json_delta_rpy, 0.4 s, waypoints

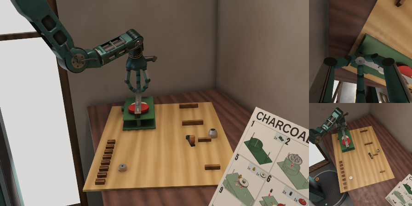R 481 232 103, 0 0 -100, -26 -97 0, 26, tips 0 -23 151, 19 11 152, -17 10 152. Base. Camera 241 -1107 562, 21 91 -37, 97 -25 -5

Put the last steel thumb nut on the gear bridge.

{"arm": {"position": {"x": -1.6, "y": -5.1, "z": 32.2}, "rotation": {"roll": 0.0, "pitch": 0.0, "yaw": -0.6}, "grip": 0.25, "thumb": {"thumb_x": 0.0, "thumb_y": -4.8, "thumb_z": 0.8}, "index": {"index_x": 3.8, "index_y": 2.3, "index_z": -0.3}, "middle": {"middle_x": -5.9, "middle_y": 3.4, "middle_z": -0.2}}}
